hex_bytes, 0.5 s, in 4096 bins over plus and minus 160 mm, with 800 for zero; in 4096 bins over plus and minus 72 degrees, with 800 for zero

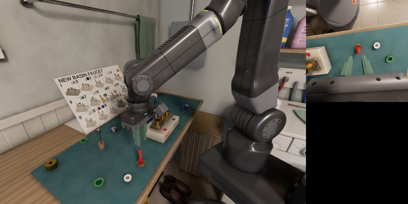R -44 318 382, 0 100 0, -55 0 -84, 23. Base. Camera 441, 0 42 91, 100 0 0

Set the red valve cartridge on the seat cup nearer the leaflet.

81A8678588037FA7BDCA9800800800
